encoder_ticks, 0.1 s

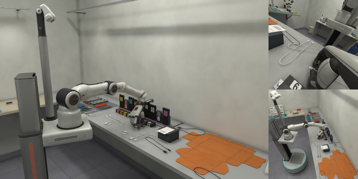R joints -29 83 32 -148 -129 51, 638 210 783, 11 -25 -96, -85 -52 3, 5, tips 24 47 155, 25 86 157, 9 62 106, -14 57 94, -30 56 85. Torso joints 577. Base. Camera -6 -1375 1538, 34 91 -24, 94 -35 -1
1720,2996,2417,367,576,2627,5,24,47,155,25,86,157,9,62,106,-14,57,94,-30,56,85,577,0,0,2048

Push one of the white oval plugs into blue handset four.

1720,3002,2415,364,581,2624,5,24,47,155,25,86,157,9,62,106,-14,57,94,-30,56,85,577,0,0,2048
